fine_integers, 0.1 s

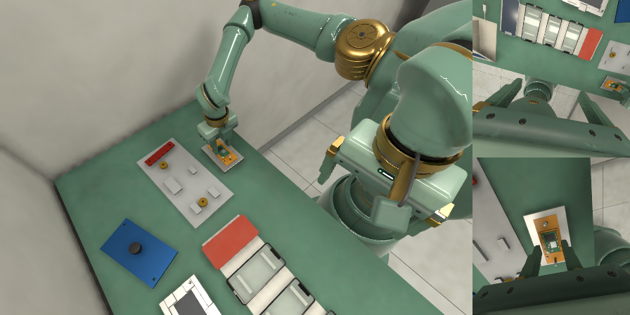R 362 -449 53, 0 0 -100, -100 7 0, 39. L 409 -52 326, 0 0 -100, 0 -100 0, 110. Base. Camera 629 -62 657, -37 -44 -82, -72 69 -5
36244,-44851,5333,-21370,22968,-24,3889,40911,-5161,32607,-31409,-15,15,11000,0,0,0

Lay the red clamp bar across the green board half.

36213,-44834,6708,-21366,22977,-28,3889,40918,-5164,32596,-31412,-14,7,11000,-2,1,1
